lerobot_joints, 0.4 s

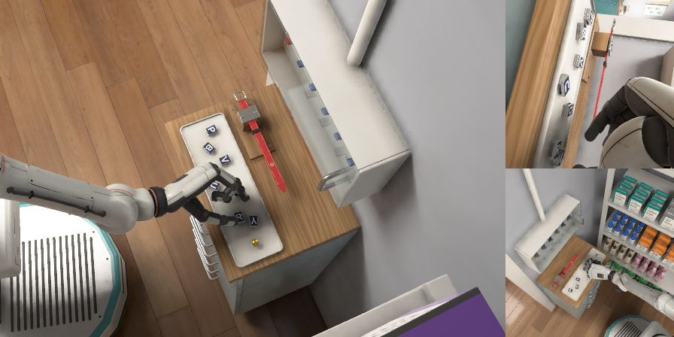R joints 9 14 126 -27 -36 -35, 724 -55 61, 74 -43 -52, 52 85 3, 22, tips 21 36 176, 22 98 178, 9 62 105, -14 57 94, -31 55 84. Torso joints 577. Base. Camera 652 -423 1361, 9 33 -94, 99 -16 4
{"j1.pos": 8.9, "j2.pos": 14.0, "j3.pos": 125.9, "j4.pos": -27.1, "j5.pos": -35.7, "j6.pos": -34.7, "grip.pos": 16, "thumb_x.pos": 21.2, "thumb_y.pos": 36.2, "thumb_z.pos": 176.3, "index_x.pos": 21.6, "index_y.pos": 98.0, "index_z.pos": 178.3, "middle_x.pos": 9.0, "middle_y.pos": 61.8, "middle_z.pos": 105.1, "ring_x.pos": -14.1, "ring_y.pos": 57.4, "ring_z.pos": 94.1, "little_x.pos": -30.6, "little_y.pos": 55.5, "little_z.pos": 84.2, "t1.pos": 577.4, "forward.pos": 0.0, "left.pos": 0.0, "turn_left.pos": 0.0}

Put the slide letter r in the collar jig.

{"j1.pos": 18.3, "j2.pos": 18.1, "j3.pos": 120.2, "j4.pos": -58.5, "j5.pos": -51.2, "j6.pos": -11.2, "grip.pos": 16, "thumb_x.pos": 21.0, "thumb_y.pos": 35.6, "thumb_z.pos": 176.3, "index_x.pos": 21.1, "index_y.pos": 97.6, "index_z.pos": 178.2, "middle_x.pos": 8.9, "middle_y.pos": 62.2, "middle_z.pos": 105.0, "ring_x.pos": -14.1, "ring_y.pos": 57.5, "ring_z.pos": 94.2, "little_x.pos": -30.2, "little_y.pos": 55.6, "little_z.pos": 83.8, "t1.pos": 577.4, "forward.pos": 0.1, "left.pos": -0.2, "turn_left.pos": 0.0}
